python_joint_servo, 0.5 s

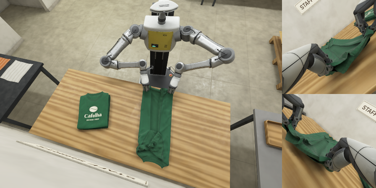R joints 58 51 -78 139 9 -85 89, 548 -70 99, 30 8 -95, 92 23 31, 0, tips 17 40 134, 26 54 136, 8 55 138, -11 52 132. L joints 83 67 -111 140 3 -65 111, 549 135 100, 30 -9 -95, -92 25 -31, 0, tips 18 -46 133, 27 -55 136, 7 -51 135, -11 -51 132. Torso joints 640. Base. Camera 1161 28 1220, -44 -12 -89, -14 99 -6
right.servo_j([1.014, 0.885, -1.358, 2.425, 0.165, -1.480, 1.547])
right.gripper.move(0.000)
right.move_thumb(0.017, 0.040, 0.134)
right.move_index(0.026, 0.054, 0.136)
right.move_middle(0.008, 0.055, 0.138)
right.move_ring(-0.011, 0.052, 0.132)
left.servo_j([1.455, 1.168, -1.940, 2.450, 0.047, -1.136, 1.932])
left.gripper.move(0.000)
left.move_thumb(0.018, -0.046, 0.133)
left.move_index(0.027, -0.055, 0.136)
left.move_middle(0.007, -0.051, 0.135)
left.move_ring(-0.011, -0.051, 0.132)
torso.move(0.640)
base.move(0.000, 0.000, 0.000)

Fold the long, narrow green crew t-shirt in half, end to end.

right.servo_j([1.183, 0.923, -1.225, 2.486, 0.606, -1.564, 1.535])
right.move_thumb(0.023, 0.081, 0.112)
right.move_index(0.017, 0.029, 0.122)
right.move_middle(0.005, 0.038, 0.128)
right.move_ring(-0.011, 0.052, 0.131)
left.servo_j([1.804, 1.212, -2.052, 2.513, 0.451, -1.012, 1.887])
left.move_thumb(0.022, -0.081, 0.112)
left.move_index(0.017, -0.028, 0.122)
left.move_middle(0.005, -0.040, 0.128)
left.move_ring(-0.011, -0.052, 0.132)
